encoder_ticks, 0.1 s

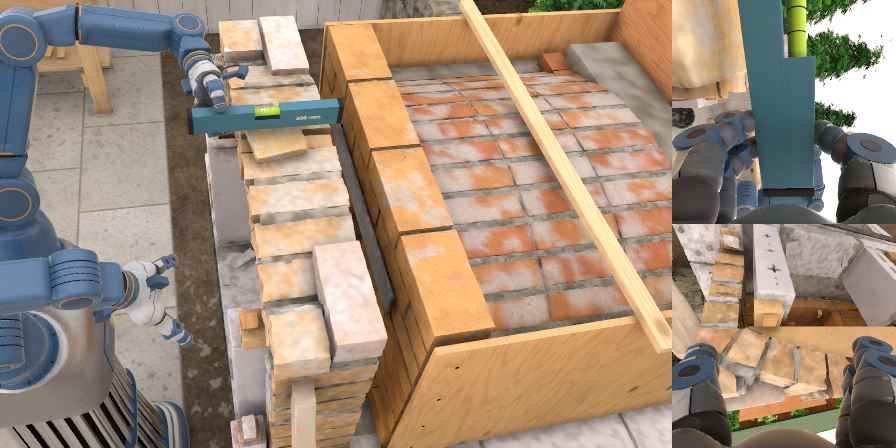R joints -3 -22 0 122 -6 48 -97, 364 -213 581, 53 25 -81, -17 97 18, 115, tips 0 -72 115, 15 71 117, -15 71 118. L joints 17 12 12 89 61 77 80, 482 108 703, 20 -97 -14, 2 -14 99, 43, tips 0 34 115, 15 -32 117, -15 -32 117. Torso joints 535. Camera 442 -788 1513, 20 59 -78, 97 -21 9
2013,1797,2050,3440,1983,2591,946,115,0,-72,115,15,71,117,-15,71,118,2236,2179,2189,3063,2745,2923,2955,43,0,34,115,15,-32,117,-15,-32,117,535

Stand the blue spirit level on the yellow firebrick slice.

2013,1797,2050,3439,1983,2591,946,115,0,-72,115,15,70,117,-15,71,118,2240,2180,2188,3074,2748,2921,2938,29,0,13,105,16,-12,108,-13,-14,110,535
